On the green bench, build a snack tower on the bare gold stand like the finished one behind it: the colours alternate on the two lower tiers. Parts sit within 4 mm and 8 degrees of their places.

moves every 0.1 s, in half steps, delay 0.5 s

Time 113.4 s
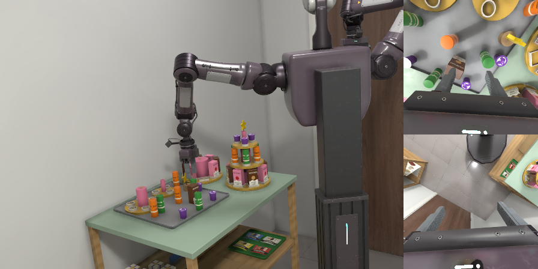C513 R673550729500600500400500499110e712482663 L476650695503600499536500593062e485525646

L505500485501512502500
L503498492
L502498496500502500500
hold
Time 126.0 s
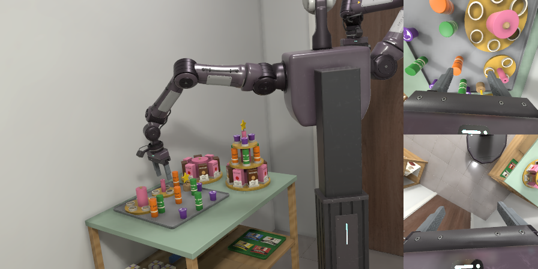C513 R672551729500600500400500499110e712482663 L444646689512599511434500575072e484530643

L451506495504464499500
L452504497503468500500
L459504496502472499500
L472502498502480499500
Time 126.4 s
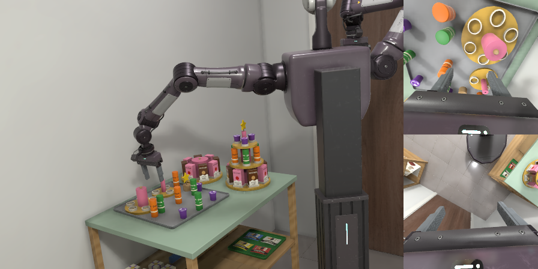C513 R672551729500600500400500499110e712482663 L432647687509598516413500550072e483535645

L483502499501488502500
L493500498
L500498497500498500500
hold
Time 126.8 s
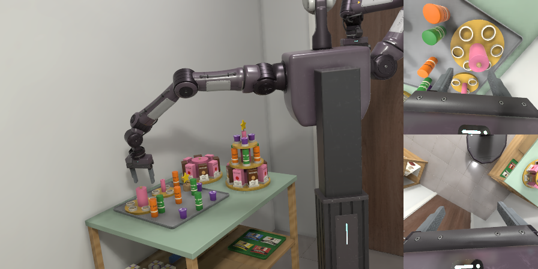C513 R672550729500600500400500499110e712482663 L422649687506598519405500530072e483539648

hold
L503516497
L503538497
L503552500
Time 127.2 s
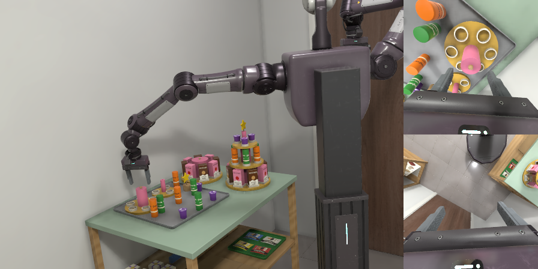C513 R673551729500600500400500499110e712482663 L419649687505598520402500521072e482543651

L503552500
L504542499
L503526497501500502468
L503512497
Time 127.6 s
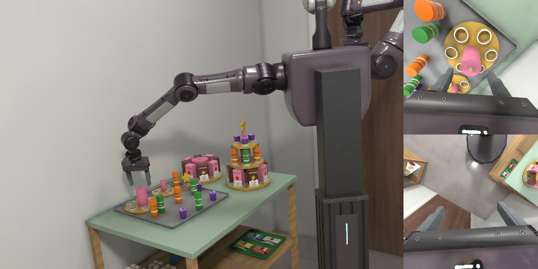C513 R673551729500600500400500499110e712482663 L419654687505598520402501521072e483545652

hold
L502498499
hold
hold
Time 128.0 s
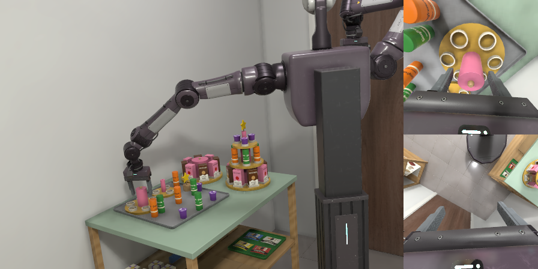C513 R672551729500600500400500499110e712482663 L419664687505598520402500522072e483552656

hold
hold
hold
hold
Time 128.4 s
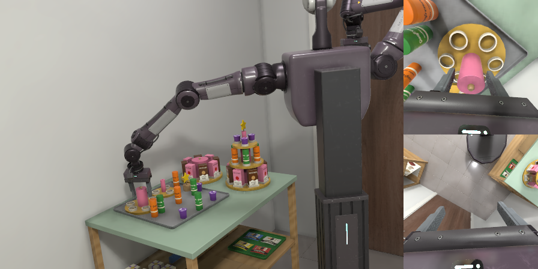C513 R673551729500600500400500499110e712482663 L419664687504598521402500521058e483552656

L503498497500500500490
L503498500
hold
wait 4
L502476499
